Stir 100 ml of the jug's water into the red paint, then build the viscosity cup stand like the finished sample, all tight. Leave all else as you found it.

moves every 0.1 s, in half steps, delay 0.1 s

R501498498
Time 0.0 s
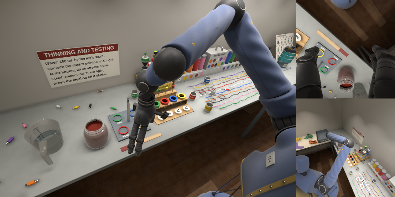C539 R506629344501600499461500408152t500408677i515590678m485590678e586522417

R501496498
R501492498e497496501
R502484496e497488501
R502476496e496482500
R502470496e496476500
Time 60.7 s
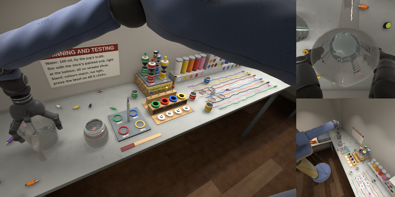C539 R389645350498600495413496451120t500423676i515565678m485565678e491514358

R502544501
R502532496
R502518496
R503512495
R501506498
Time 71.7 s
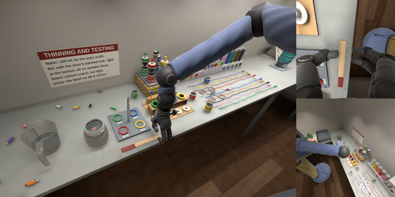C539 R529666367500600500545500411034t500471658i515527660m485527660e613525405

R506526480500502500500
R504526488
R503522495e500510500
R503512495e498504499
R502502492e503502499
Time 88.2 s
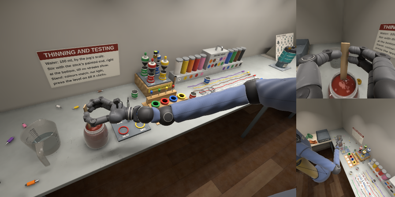C539 R442618361400500503503499600016t500478659i515517660m485517660e631592380

R543498471e537494490
R549500497e546484495
R543500517e544478499
R525498516e527484501
Re511492501
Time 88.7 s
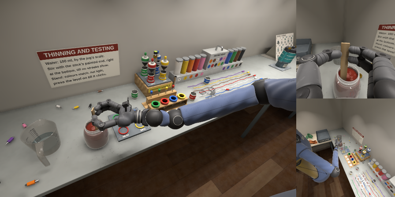C539 R452618360400500503503499600016t500478659i515517660m485517660e640588379

hold
hold
R499498497
R499498506
R498498529
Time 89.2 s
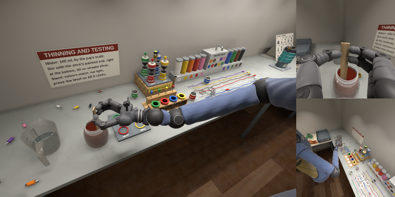C539 R452618361400500503503500600016t500478659i515517660m485517660e640588379

R489498542
R469496536
R453496516e460506510
R449496489e454514505
R461498467e464518499
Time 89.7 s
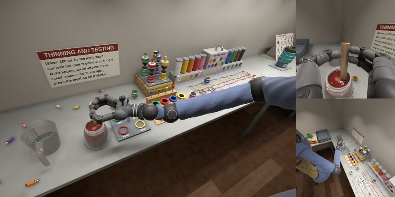C539 R444619367400500503503500600016t500478659i515517660m485517660e633589381

R484496450e483518493
R508498447e505512491
R532498458e526504489
R545498479e541492492
R547498505e547480498
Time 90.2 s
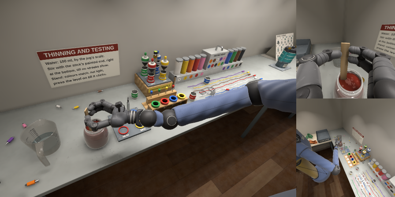C539 R447619357400500503503500600016t500478659i515517660m485517660e635591379

R538498527e540476501
R517498543e522478505
R491498545e500484509
R468498535e476496510
R453496516e461508509
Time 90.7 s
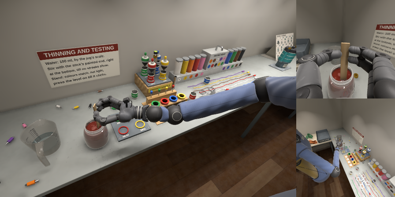C539 R449619367400500503503499600016t500478659i515517660m485517660e638587380

R451496490e457518504
R462496468e464520499
R484496450e481518492
R508498447e503512490
R530498457e525504491
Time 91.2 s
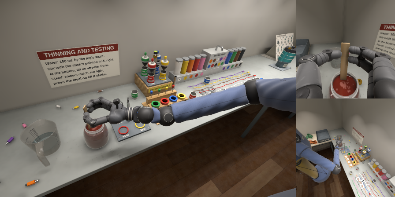C539 R442618360400500503503499600016t500478659i515517660m485517660e631592380

R544498478e541494492
R547498505e548480496
R539498528e540474501
R517500543e522478505
R491498545e500486509
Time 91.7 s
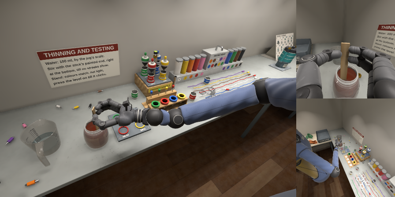C539 R452619363400500503503500600016t500478659i515517660m485517660e640588379

R468496535e476496510
R453496516e461508509
R451496490e457516504
R462496468e464520499
R484496450e483520493
